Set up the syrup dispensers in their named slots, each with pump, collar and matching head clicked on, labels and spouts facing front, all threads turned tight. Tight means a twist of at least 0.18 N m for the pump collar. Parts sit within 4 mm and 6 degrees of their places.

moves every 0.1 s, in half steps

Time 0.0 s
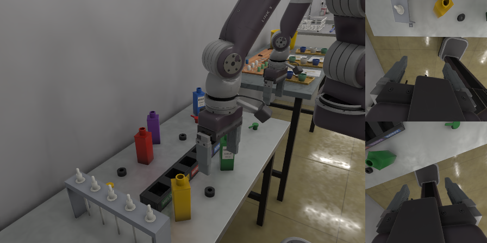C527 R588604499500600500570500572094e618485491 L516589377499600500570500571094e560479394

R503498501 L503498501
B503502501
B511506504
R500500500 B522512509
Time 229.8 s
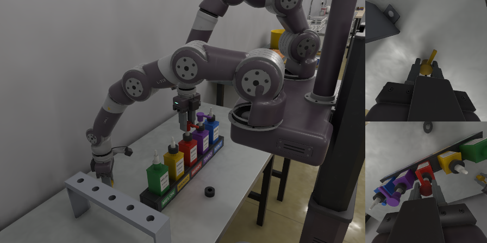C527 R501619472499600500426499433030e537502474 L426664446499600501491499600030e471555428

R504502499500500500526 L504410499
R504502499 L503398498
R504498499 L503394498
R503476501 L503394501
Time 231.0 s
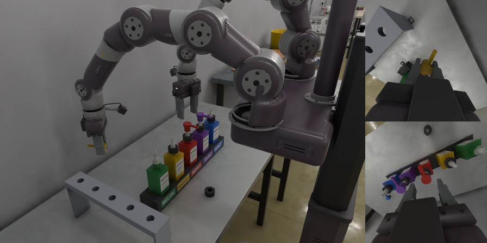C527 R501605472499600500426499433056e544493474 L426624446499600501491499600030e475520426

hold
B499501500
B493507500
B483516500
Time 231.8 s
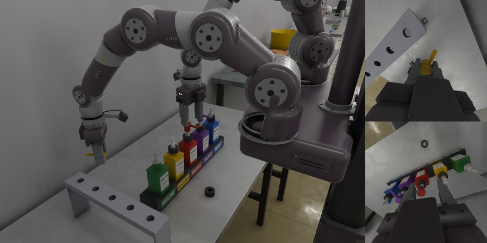C527 R505604457500600501426500433056e547493460 L429623432499600501491499600030e478519412

hold
hold
hold
hold
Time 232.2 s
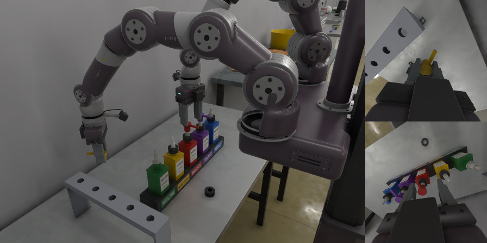C527 R504605460500600500426500433056e547493461 L429624434500600500491500600030e478520413

hold
hold
hold
hold
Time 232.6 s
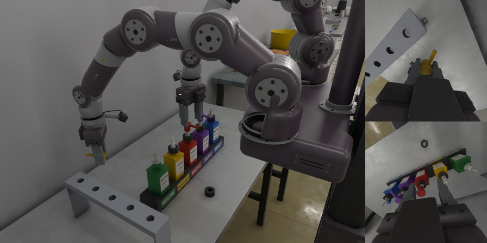C527 R504605458500600500426500433056e547493461 L429624432499600501491499600030e478520413

hold
R508498519500508500500 L504476499500510500500
R514498541500518500500 L509454499500524500500
R521498573500534500500 L522444507500544500500
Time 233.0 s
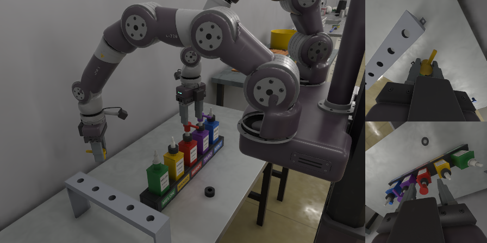C527 R505605461500600500423500436056e547492463 L429621432499600501496499600030e479516412

R527500596500548500500 L533448513500562500500
R527500610501560502500 L540458516500572500500
R528500614503568501500 L543466517500574500500
R529500609502570499500 L545472515497574499500
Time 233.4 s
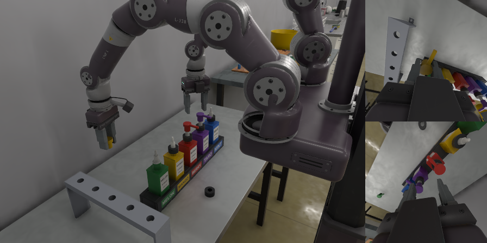C527 R510605484500600500403500474056e550492475 L437611436499600501546500589030e485507413

R527500603502572499500 L545478513497574499500
R526500598503572501500 L543482514499574498500
R525500597503572501500 L541484513502574499500
R523498593503572501500 L541484513500574500500
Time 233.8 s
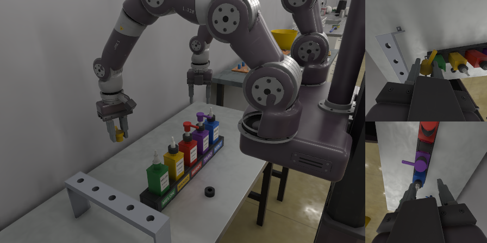C527 R515605505499600499403500526056e553493487 L445607439499600501586501552030e491501415

R521498590502572499500 L541486513500574500500
R522500589502572499500 L539488514499576498500
R521500587502572499500 L539490514499574498500
R520500586502572499500 L541490513500574500500
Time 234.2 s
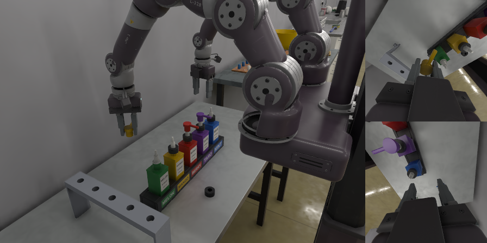C527 R519606524500600499430500571056e555496497 L453605442499600500600501499030e496497416

R522500585502572499500 L540490512500574500500
R522500585503574501500 L540488512500574500500
R522500585503572501500 L540490512499574498500
R522504585502572499500 L540490512499574498500
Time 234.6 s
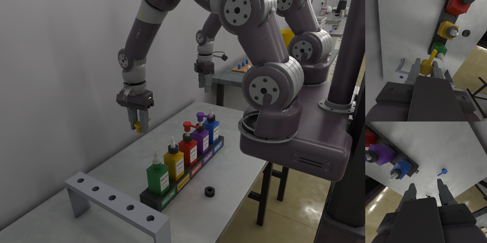C527 R523606542500600500475500597056e558500507 L462603445499600500585501447030e501493417

R522508585502572499500 L538490513500574500500
R520518581503570501500 L541492513500574500500
R518530575501568502500 L542490515499574498500
R515540565500562500500 L543492514499574498500
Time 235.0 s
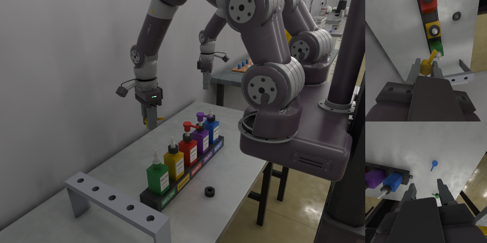C527 R527610559499600500526501597056e559508517 L470601448499600500545501411030e506490418

R514550551502556499500 L546492514500574500500
R510562539503556501500 L549494515500574500500
R509574530503560501500 L552496515499572498500
R504590519502564499500 L552506515501570497500
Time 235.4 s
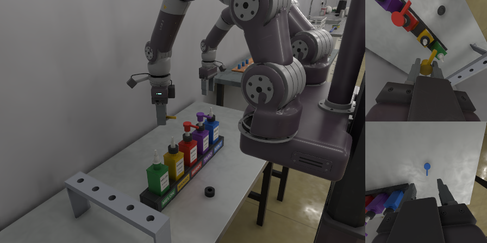C527 R529623569500600499563501577056e559522525 L480600452498600500492500400030e512488420

R502606511502566499500 L549516515501562497500
R499612503503562501500 L531520510502540499500
R499608498503556501500 L514520503500520500500
R499588496501542502500 L503516498
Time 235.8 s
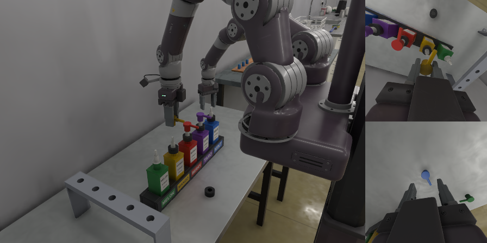C527 R530646571500600499591500542056e557541528 L487604455499600500461499408030e514489423

R501566494501526502500 L499510496500502500500
R501540497503512501500
R501522497 L502500496
R499508498
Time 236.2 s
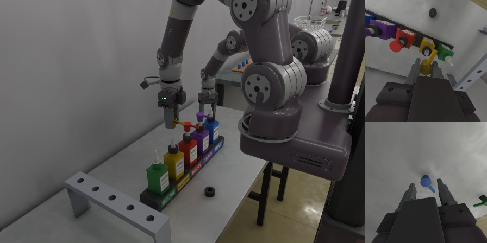C527 R530656571500600500595500531056e557551528 L487606454499600500460499408030e513490424

R501502497 L501500497
hold
hold
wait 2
R499496496 L501498494
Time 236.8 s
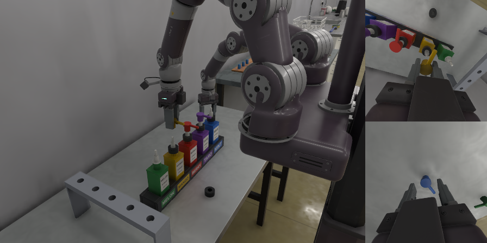C527 R530657571500600500595500531056e557552528 L487606454499600500460499408030e513490424

R498496494
L499500496
L499500496
hold
